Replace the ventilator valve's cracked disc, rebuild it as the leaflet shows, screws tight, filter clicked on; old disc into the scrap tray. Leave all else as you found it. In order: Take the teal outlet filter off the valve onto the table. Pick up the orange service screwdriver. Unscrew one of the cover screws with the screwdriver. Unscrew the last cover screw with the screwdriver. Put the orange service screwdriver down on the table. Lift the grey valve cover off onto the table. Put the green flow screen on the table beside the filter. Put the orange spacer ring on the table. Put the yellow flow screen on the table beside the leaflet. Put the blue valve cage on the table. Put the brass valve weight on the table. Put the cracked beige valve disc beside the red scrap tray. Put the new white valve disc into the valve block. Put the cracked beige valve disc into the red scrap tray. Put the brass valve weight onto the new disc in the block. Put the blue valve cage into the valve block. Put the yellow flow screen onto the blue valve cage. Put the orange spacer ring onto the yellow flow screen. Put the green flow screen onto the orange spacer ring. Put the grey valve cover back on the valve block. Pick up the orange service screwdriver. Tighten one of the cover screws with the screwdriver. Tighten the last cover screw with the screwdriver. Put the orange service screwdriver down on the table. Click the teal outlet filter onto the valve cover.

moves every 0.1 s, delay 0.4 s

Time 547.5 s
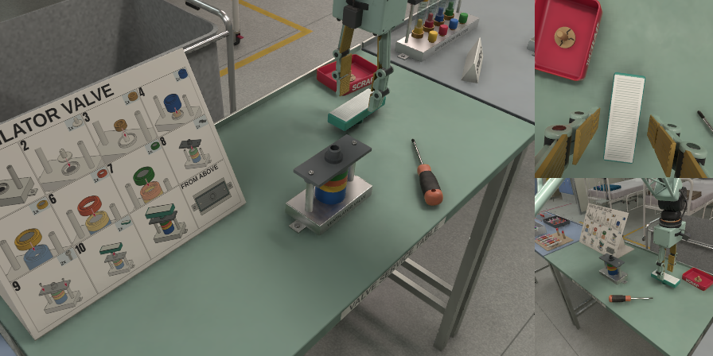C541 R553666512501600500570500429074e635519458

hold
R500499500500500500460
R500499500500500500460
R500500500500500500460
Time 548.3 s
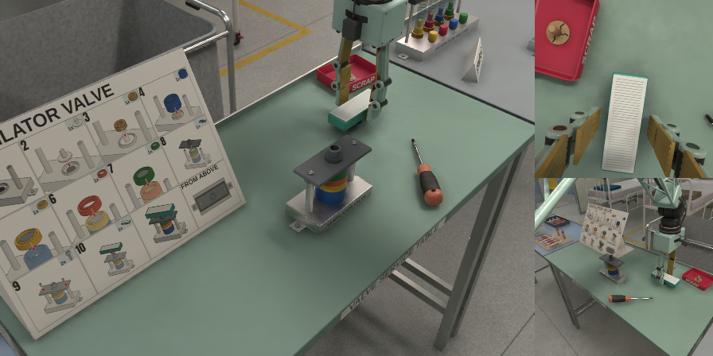C541 R553671512500600500570500429061e635521458

R500500500500500500490
R500500500500500500490
R500500500
hold
hold
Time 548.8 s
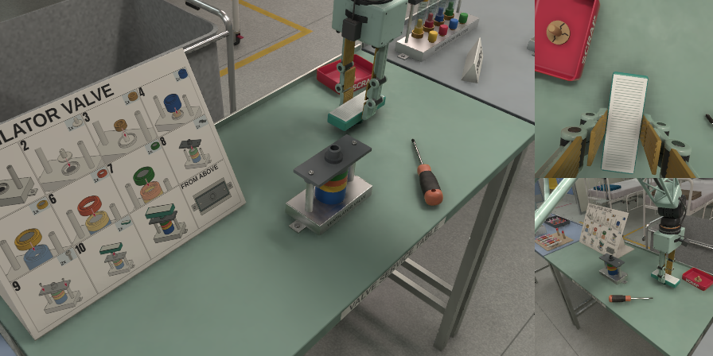C541 R553671512500600500570500429049e635521458

hold
R500492499
R499483496
R495471485
R491466473
R489463463
R487463459
R487464457
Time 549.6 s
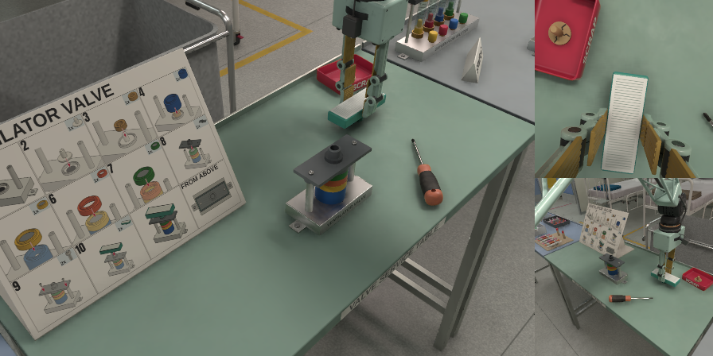C541 R552666511499600500570500429049e636516456

R486464456
R487465456
R486467456
R485473453
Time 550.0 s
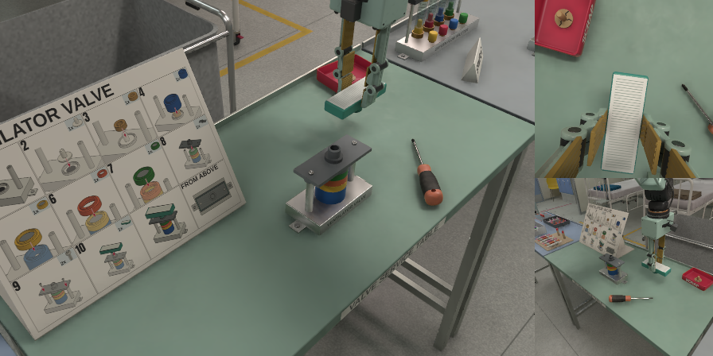C541 R548651496499600501570501429049e637506444

R484480450
R484489447
R484496446
R484501451
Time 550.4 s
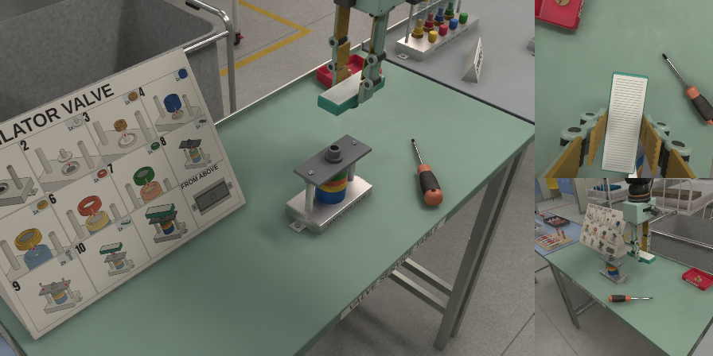C541 R542637478500600501570501429049e638498432

R486502458
R491504471
R495505483
R498504493
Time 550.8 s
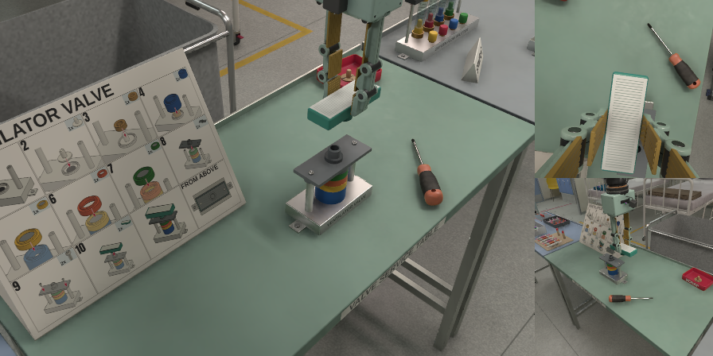C541 R536633456500600501570501429049e635496419

R499501498
hold
hold
R500505500
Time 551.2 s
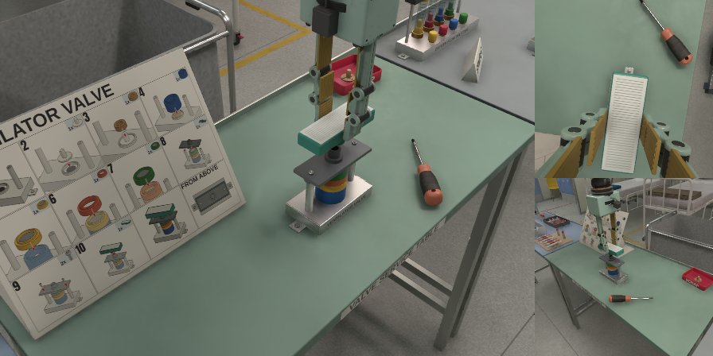C541 R532635445500600501570500429049e633497415

R500509500
R500512501
R500511500
R500511500
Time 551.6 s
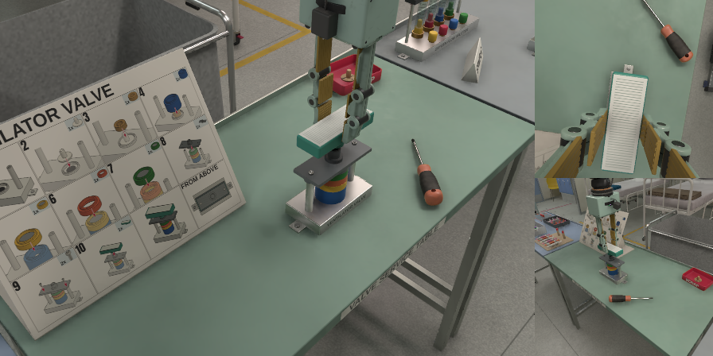C541 R532635445500600500570500429049e633497416

R500512500
R501511500
R500510500
R500513500
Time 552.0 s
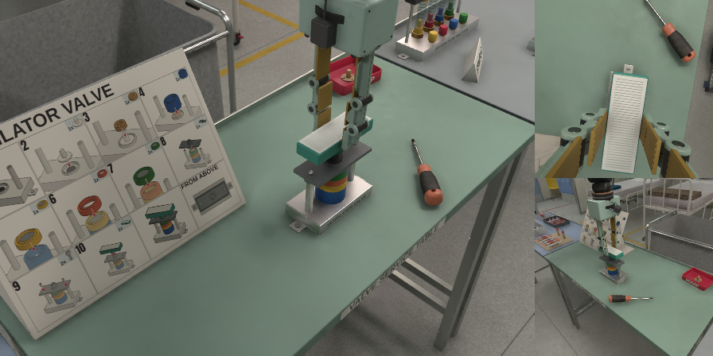C541 R532640445500600500570500429049e631499416

R500515500
R500511500
R500507500
R500503500
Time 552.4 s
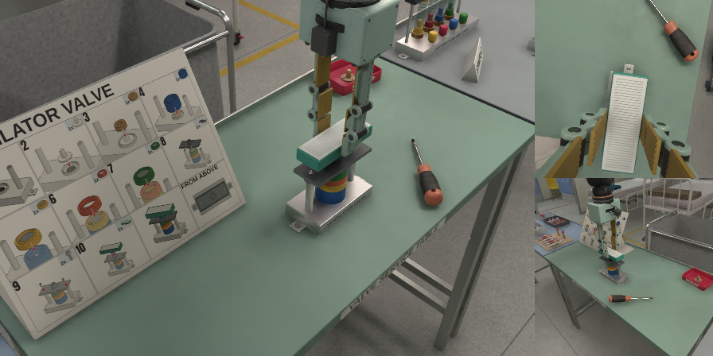C541 R532642445500600500570500429049e631499416

R500499500
hold
hold
hold
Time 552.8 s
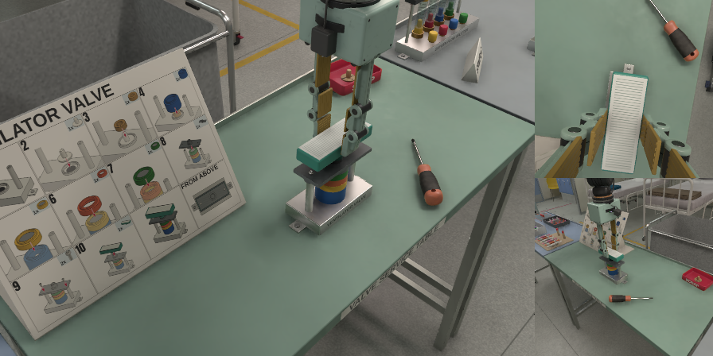C541 R532642445500600500570500429049e631499416

hold
hold
R500499500500500500525
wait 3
R500500500
hold
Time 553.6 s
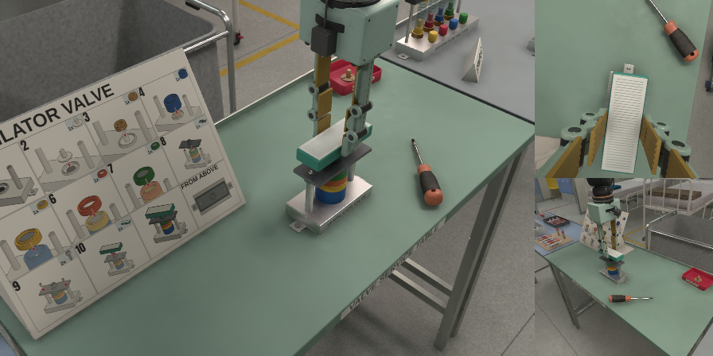C541 R532642445500600500570500429053e631499416

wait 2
R500493500
R500483500
R500467500
R500457500
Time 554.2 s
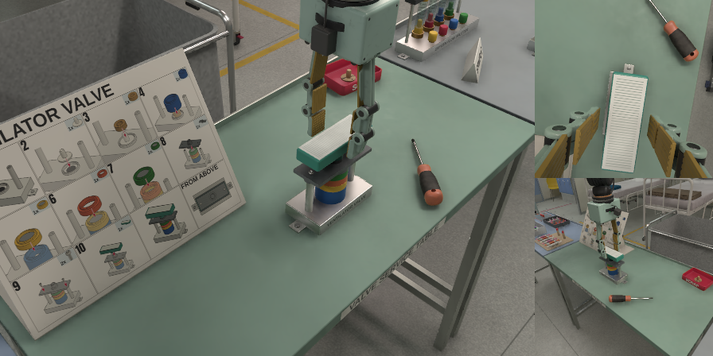C541 R532641445500600500570500429074e631499416

R500455500
R500460500
R500472500
R499483500
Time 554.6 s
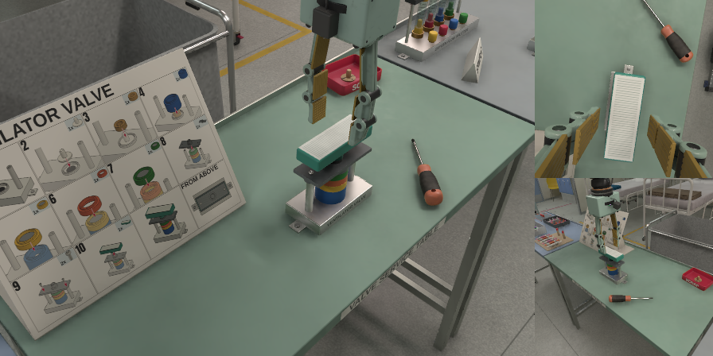C541 R532630445499600500570500429074e635494415

R500493500
hold
hold
hold
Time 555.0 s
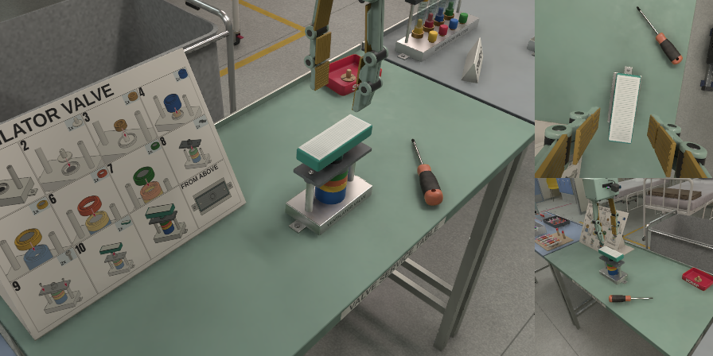C541 R532617445499600500570500429074e639490414

hold
hold
hold
hold
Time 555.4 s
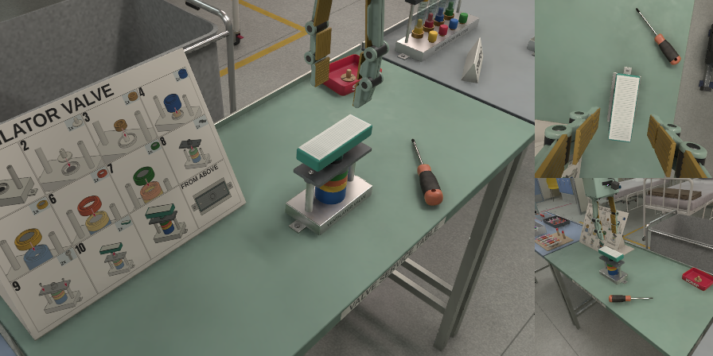C541 R532616445500600500570500429074e639490414

hold
hold
hold
hold
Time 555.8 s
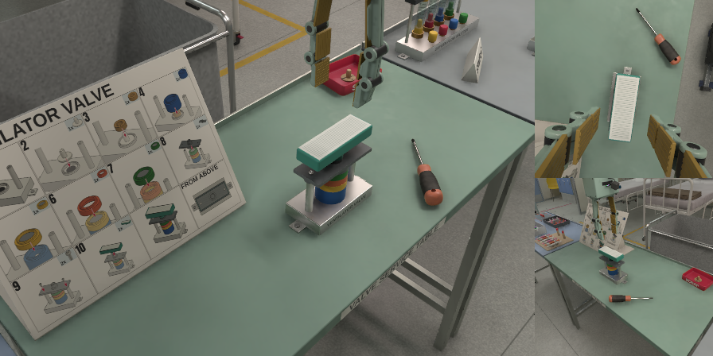C541 R532616445500600500570500429074e639490414

done
